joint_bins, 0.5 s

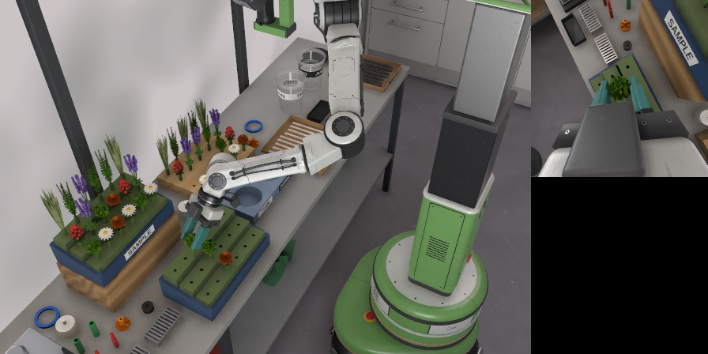R joints -126 68 101 87 -42 -52 -49, 470 585 962, 18 56 -81, 95 -30 0, 37. Torso joints 592. Base. Camera -285 1319 2192, 40 -59 -70, -85 -52 -5

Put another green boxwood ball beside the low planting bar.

131 119 123 84 134 139 120 95 127 128 128 128
